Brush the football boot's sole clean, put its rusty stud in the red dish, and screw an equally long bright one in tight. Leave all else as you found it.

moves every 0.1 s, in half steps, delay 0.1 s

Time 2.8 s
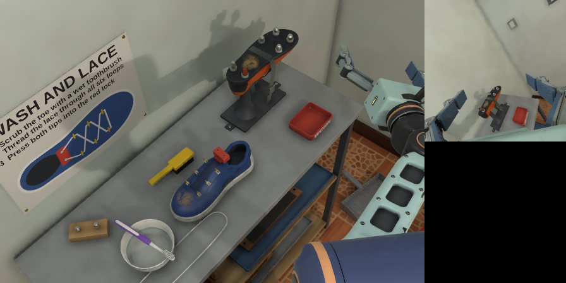C552 R573668430496518598594533498138e525646290

hold
R484514505492496490496
R462530509483492477488
R443544516475486467500
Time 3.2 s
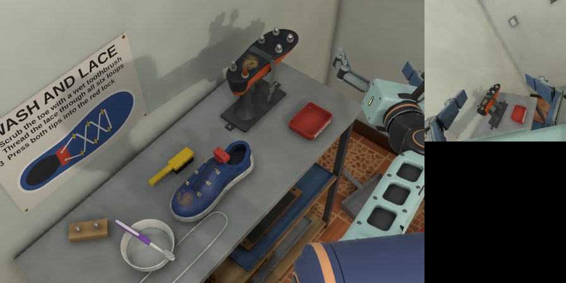C552 R571671430495523597596528498132e525646290

R437550516473482463500e487498518
R458534511481486475500e481498521
Re477502519
Re475504519
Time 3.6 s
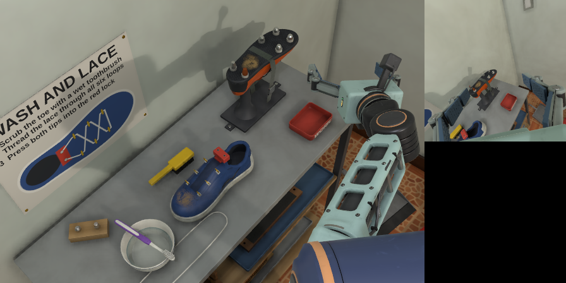C552 R561679433492539592600507505126e522646293

R490506502496496496492e477502519
R460530511483484479500e489496520
R433550518473472465485e499492526
R421558521469466461500e497490536
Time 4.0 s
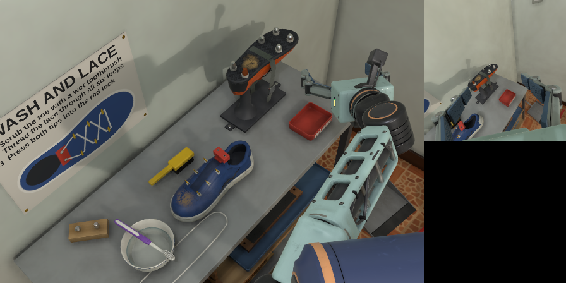C552 R555683434490547587599497514115e518646297

R421558519469464463492e501484544
R423554519471460465500e510482548
R421554519473456469489e522478553
R419554519473454473500
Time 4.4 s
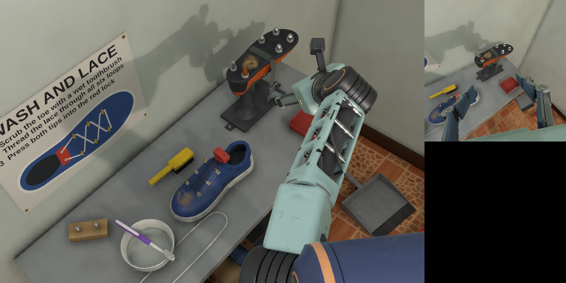C552 R538695439483570570587476544101e518643306

R417552519473452475491
R423550519475452479500
R429548516477454483494
R448532514486466490500
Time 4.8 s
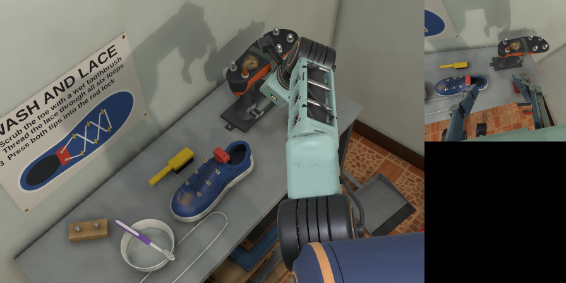C552 R520707443477585546559475576086e530636321

R466522505490476496500e604488557
R472516503492480498500e638496563
R474510509496482498500e630508570
R472514511496482498500e588516569
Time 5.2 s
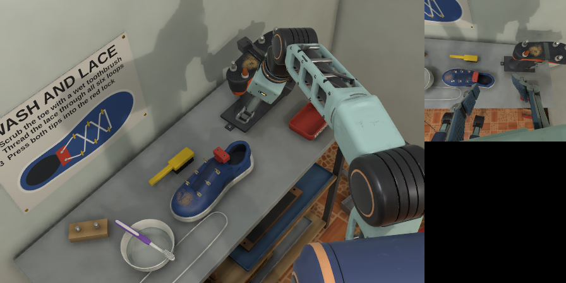C552 R512711444473590535543479588083e555634336

R470518509494482496495e558522570
R456530511488470496500
R439540516484456497494
R425550521482446499500
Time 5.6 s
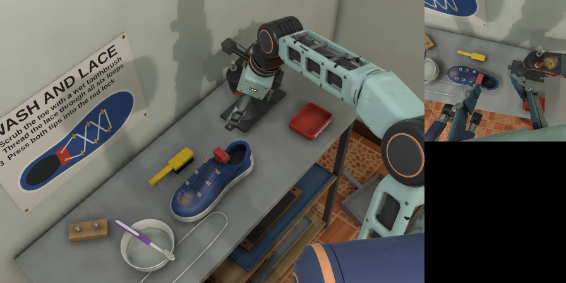C552 R503716447469593522524485596076e570639354

R419552519482442503496
R419552519482444507500e483596635
R419552519484444511500
R423556519485444517500
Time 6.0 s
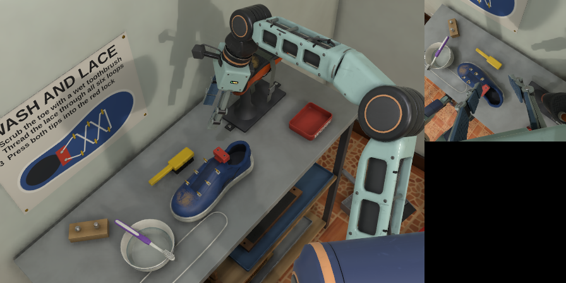C552 R486728451464593494481499598070e570657386

R431560516487446520497
R440566514487448522500
R450570512487450524500
R464560507491462520500
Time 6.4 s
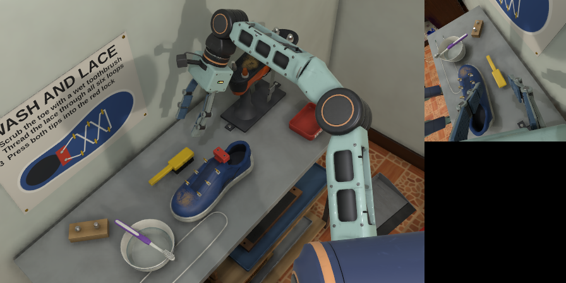C552 R471741454459585467442504581067e556682407

R478544505495476516500
R490522502498486510500
hold
R500500500
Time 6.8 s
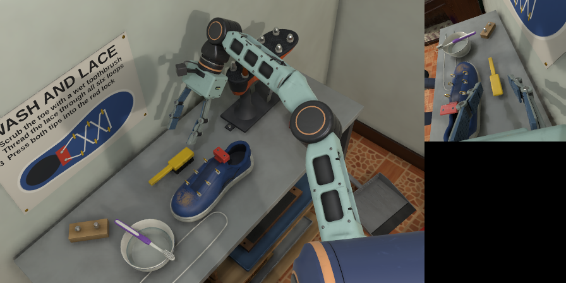C552 R467750455457579456428500570067e545698412

hold
R500500502500502500494
R500516498502500498500
R500538494506500494486e516504503
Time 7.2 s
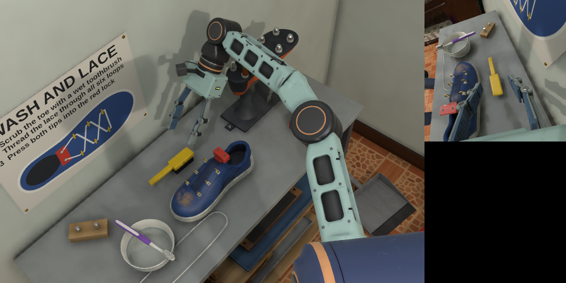C552 R467750455457579456429500570064e545698412

R500560490508500492500
R500574488510498492500
R498570488508498492500
R492548488504500496500
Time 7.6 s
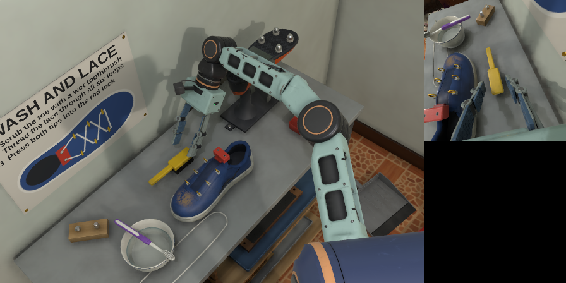C552 R467764453462584461428500569053e549699413

R494524492
R498508498502500500500
hold
R500500500500500500460
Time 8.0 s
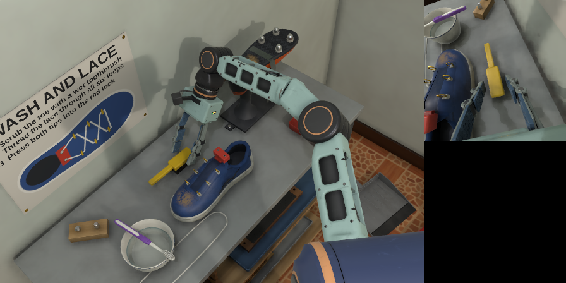C552 R466769451463585462428500569052e550699413

R500500500500500500460
R500500500500500500460
R500500500500500500461
hold
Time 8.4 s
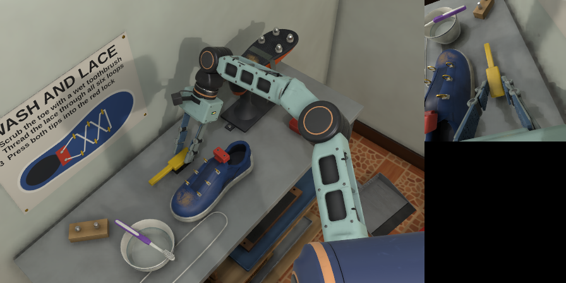C552 R466769451463585462428500569033e550699413

hold
hold
hold
R500498500
R500490500e502494500
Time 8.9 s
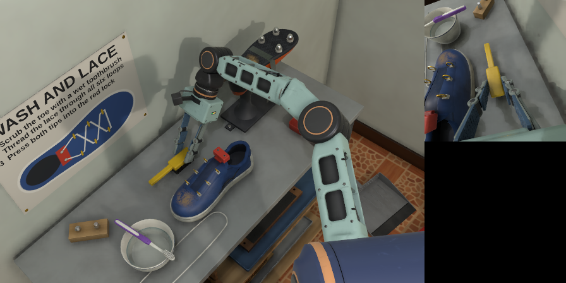C552 R466769451463585462428500569033e550699413

R500478500e502482500
R500466500e502468500
R500456500e500458500
R500448500e500452498
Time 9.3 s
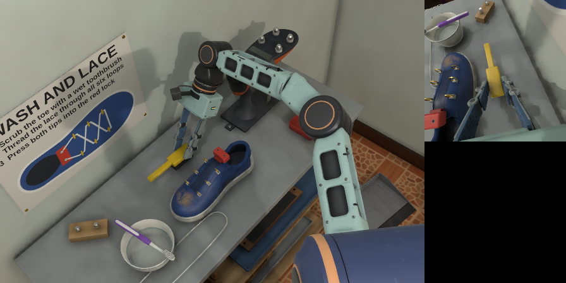C552 R466763452463585462428500569033e550695413

R500448500e500452498
R500452500e500454500
R500458500e500458500
R500458500e500458500
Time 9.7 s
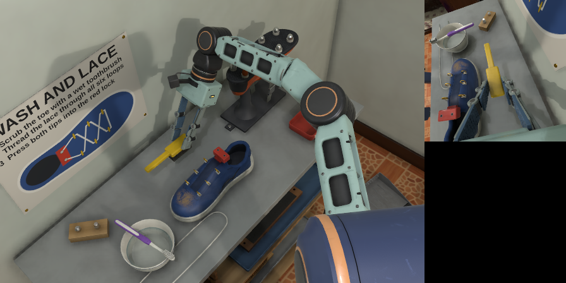C552 R466752452463585462428500569033e550685413

R500460500e500458500
R500456500e500456500
R500454500e500456500
R500456500e500456500
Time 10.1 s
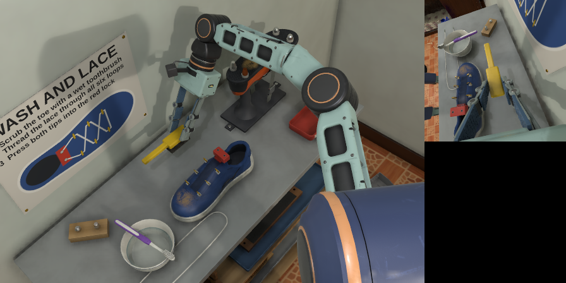C552 R466742452463585462428500569033e550676413

R500458500e502458500
R500456500e502456500
R500460500e500456500
R500470500e502462502
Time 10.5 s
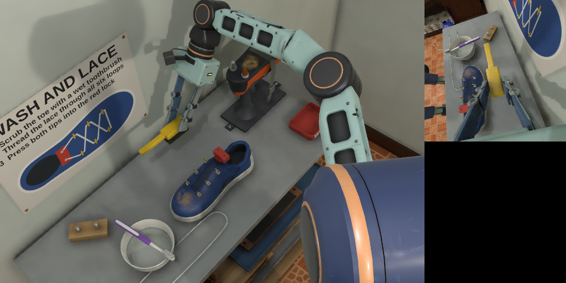C552 R466733452463585462428500569033e550666413

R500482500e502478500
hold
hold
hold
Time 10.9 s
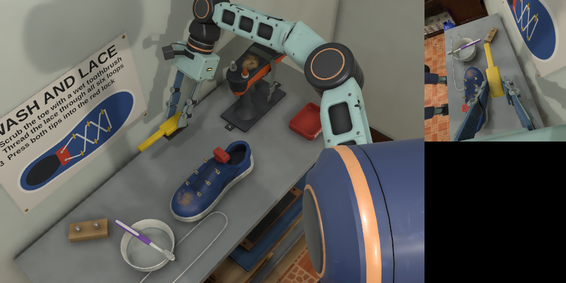C552 R466730452463585462428500569033e550661413

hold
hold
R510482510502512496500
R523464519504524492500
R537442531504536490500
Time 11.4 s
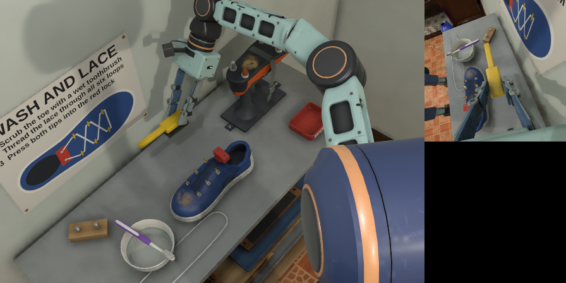C552 R467727453463586465432501574033e551659413

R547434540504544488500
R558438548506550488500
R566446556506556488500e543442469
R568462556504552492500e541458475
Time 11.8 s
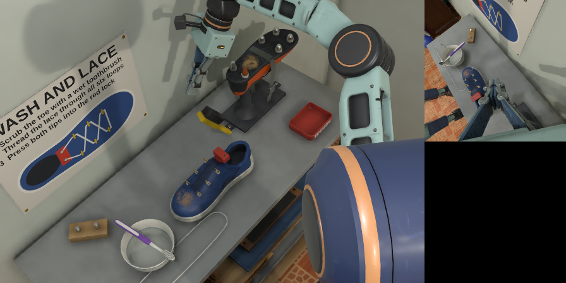C552 R478714462461590482462502593000e559645407

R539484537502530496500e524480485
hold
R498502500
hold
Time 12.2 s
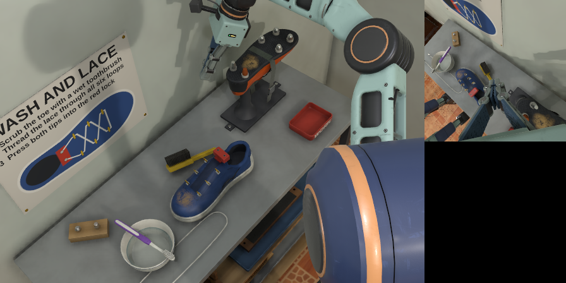C552 R485711469461592491481502598000e564640404

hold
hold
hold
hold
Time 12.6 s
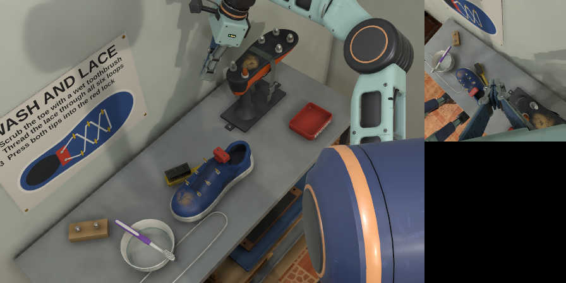C552 R486711469461592491481502598000e564640404

R490514488504498494510
R477530477507496484515
R463544463509494476500
R457556457513494470517
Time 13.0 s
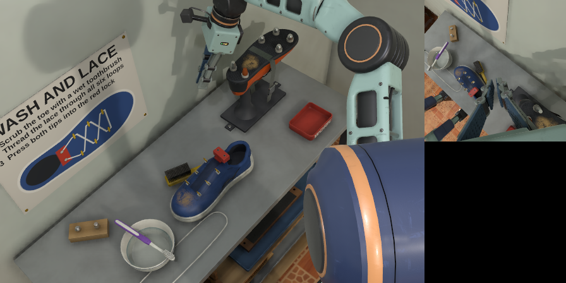C552 R482715465469595493478500598015e561638403

R450562452515492467500e426482488
R450560450515492467515e420492491
R452562450513492466500e408502491
R450562452513492466512e400512489
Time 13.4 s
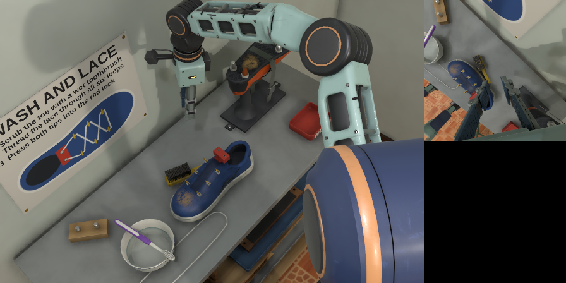C552 R472729454493600502472496596036e546635401

R448564450513490466500e394524488
R450562450513492466508e391536486
R454562452511492466500
R456566453511492466500
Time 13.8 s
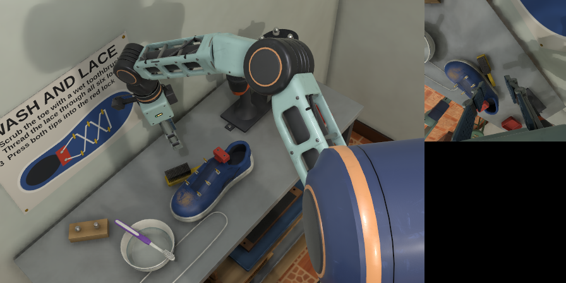C552 R461743444519598512465496594050e523640399

R459566459509492466500
R465562463509492470500
R475550473507494476500
R483534483503496484500
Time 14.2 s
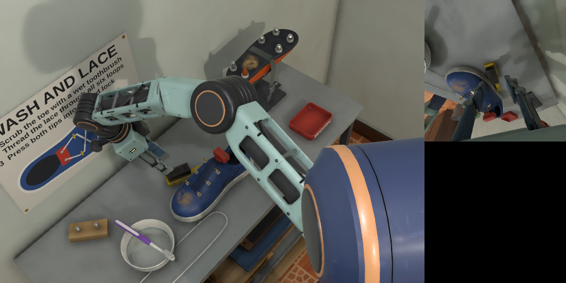C552 R453757435541589519459499591050e499655392

R492516492502498494500
hold
hold
hold
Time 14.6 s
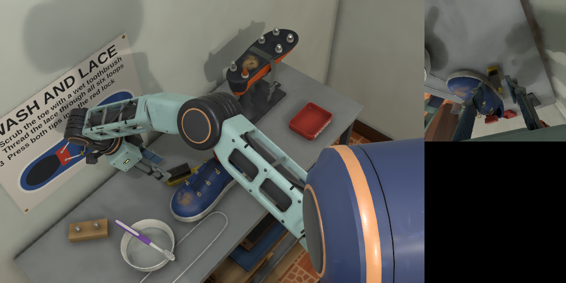C552 R451760433545587521458500591050e493662389

R504518502502500494497
R510538504506500488494
R514554506508500486500e480556495
R520556507508500488500
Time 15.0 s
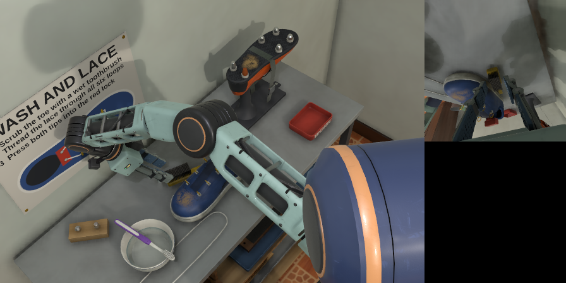C552 R452765434550583523458500591044e491666388

R520546507504500492500
R516528505502500496500
R508514502
R502504500
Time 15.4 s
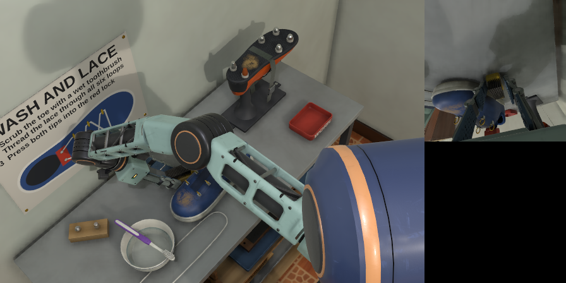C552 R456774435555580525458500591044e488675388

R500500500
R500500500500500500487
R500500500
hold
hold
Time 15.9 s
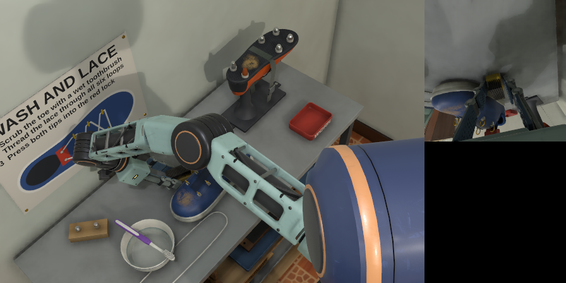C552 R456774435555580525458500591037e488675388

hold
hold
R496476504498500506500
R494452506494498512500
R492438502489494520500
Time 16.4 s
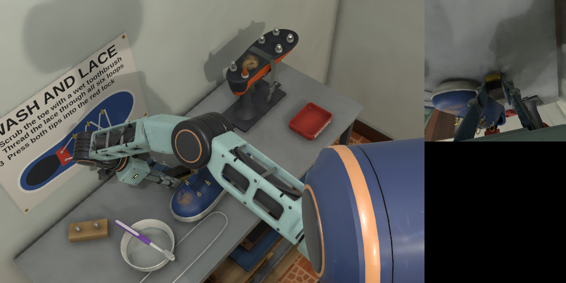C552 R456772435554581525458500591033e489673389

R488436496483492527500
R486436492481490531500
R488444490481490533500e577432529
R488450490479490533500
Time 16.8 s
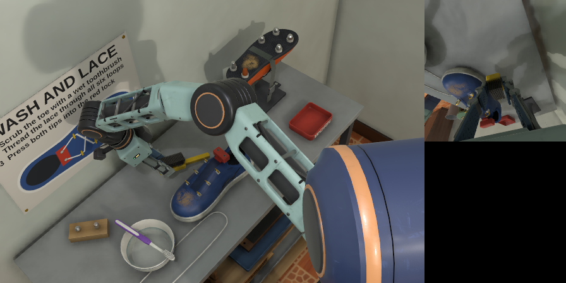C552 R454759435536592518452501588033e501655393

R488452490479488533500
R486460488479488531500
R486470488477490529500
R486478490475488527500
